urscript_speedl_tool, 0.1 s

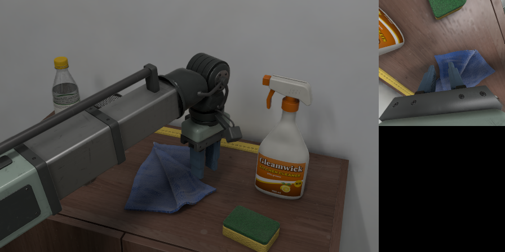R 37 596 793, 0 100 1, -72 0 -69, 32. Camera 662, 0 53 85, 100 -1 0

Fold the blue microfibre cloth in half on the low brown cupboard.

speedl(in_tool([0.012, -0.005, 0.010, 0.00, 0.00, 0.00]), a=5)
rq_move(169)
